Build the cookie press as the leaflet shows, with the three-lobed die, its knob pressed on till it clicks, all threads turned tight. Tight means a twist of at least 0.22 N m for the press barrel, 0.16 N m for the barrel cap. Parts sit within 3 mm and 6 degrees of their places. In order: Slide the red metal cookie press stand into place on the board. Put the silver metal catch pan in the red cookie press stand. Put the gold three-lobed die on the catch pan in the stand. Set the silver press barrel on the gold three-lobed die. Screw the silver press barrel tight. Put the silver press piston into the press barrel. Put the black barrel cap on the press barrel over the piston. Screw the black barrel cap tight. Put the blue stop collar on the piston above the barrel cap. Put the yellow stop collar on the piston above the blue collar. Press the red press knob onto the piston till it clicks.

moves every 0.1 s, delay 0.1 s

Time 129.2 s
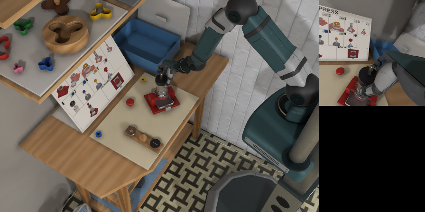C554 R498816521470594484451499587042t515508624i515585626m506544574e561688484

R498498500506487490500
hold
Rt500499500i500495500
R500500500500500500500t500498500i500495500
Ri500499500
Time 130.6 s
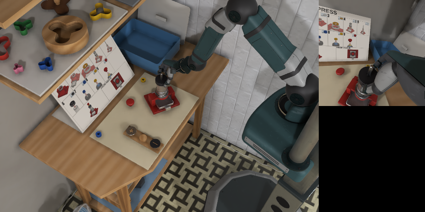C554 R498816521451586484467500595033t514513624i515578625m506544568e560691486

R504503500494515523500m500500497
R503503500496511520500t501511499i501488499m500500498
R502502500498506512500t500503500i500497500m500500501
Rt500499500i500501500
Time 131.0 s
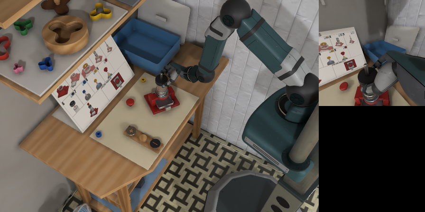C554 R499817521424565490487500599034t514512624i515578625m506544565e556698489

Rt500497500i500503500
Rt500497500i500503500
hold
Ri500503500
Rt501500500m500500504
R500499500501498497500t501499500i501503500m500500505
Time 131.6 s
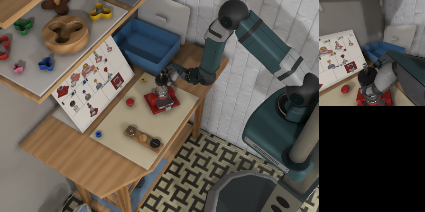C554 R499817521424564490487500599040t514509624i515583625m506544567e556698489

R498498500503493487500m500500506
R496497501505487477500
R495496501508480471500i500501500
R494496501510475470500m500500501
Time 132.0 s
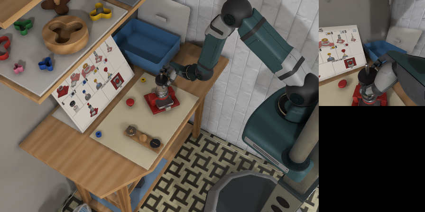C554 R498817522443581485473499596041t515508624i515585625m506544573e560691486

R495497500511474474500m500500501
R497498499510477481500t500505500i500495500
R498498499506487490500
Rt500505500i500495500
